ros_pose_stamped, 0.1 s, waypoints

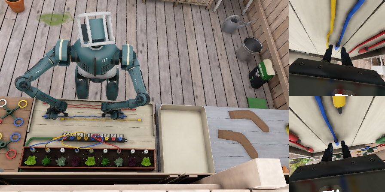R 340 -352 26, 3 -64 -77, 100 5 0, 27. L 321 214 25, -2 64 -77, -100 -4 0, 27. Base. Camera 1037 92 1775, -45 15 -88, 3 99 16
right_pose: {position: {x: 0.3400, y: -0.3517, z: 0.0264}, orientation: {x: 0.649, y: 0.681, z: -0.234, w: 0.247}}
right_gripper: {position: 0.0272}
left_pose: {position: {x: 0.3211, y: 0.2136, z: 0.0250}, orientation: {x: -0.677, y: 0.651, z: 0.246, w: 0.238}}
left_gripper: {position: 0.0272}
base: {forward: 0.0000, left: 0.0000, turn_left: 0.000}

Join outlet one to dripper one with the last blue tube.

right_pose: {position: {x: 0.3406, y: -0.3595, z: 0.0176}, orientation: {x: 0.649, y: 0.681, z: -0.234, w: 0.247}}
left_pose: {position: {x: 0.3214, y: 0.2214, z: 0.0163}, orientation: {x: -0.681, y: 0.648, z: 0.246, w: 0.237}}
base: {forward: -0.0001, left: -0.0001, turn_left: 0.000}
